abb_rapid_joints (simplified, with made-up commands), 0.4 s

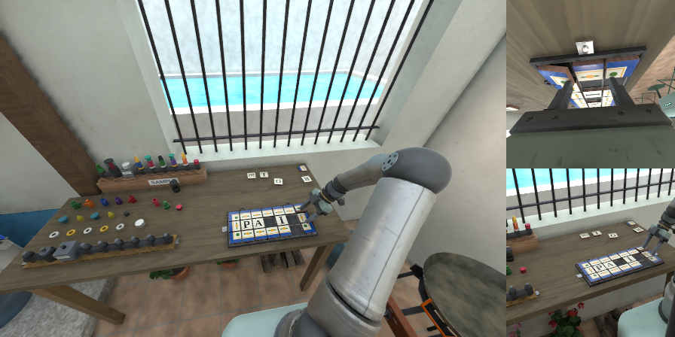R joints 52 42 21 104 17 57 46, 459 -172 44, 0 56 -83, -100 1 1, 64. Torso joints 501. Camera 17 138 704, 77 -11 -63, -14 -99 0
MoveAbsJ [51.8,42.1,21.5,104.2,16.9,56.8,46.0], v10, fine, tool0;
g_MoveTo 64.3;
Set_torso [500.7];

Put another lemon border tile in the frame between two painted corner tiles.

MoveAbsJ [49.4,44.5,20.5,94.8,23.3,54.1,60.4], v300, fine, tool0;
g_MoveTo 65.9;
Set_torso [499.1];
